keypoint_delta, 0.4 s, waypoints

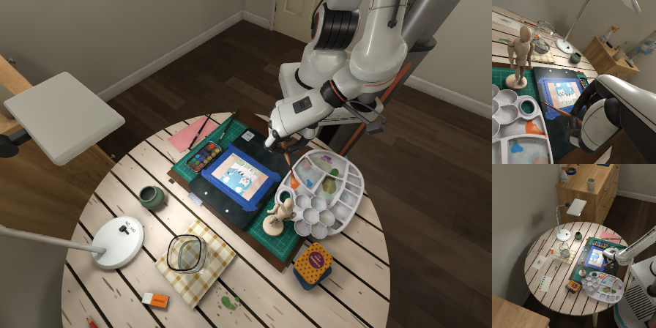R 111 489 327, -2 100 1, -99 -2 -10, 0, tips 24 51 155, 26 77 157, 9 63 91, -15 60 81, -31 58 74. Camera 596, 0 86 50, 100 0 0

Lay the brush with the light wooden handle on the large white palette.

R584510456506499501506500497t501505498i500495497m500500501r500500500l501500500
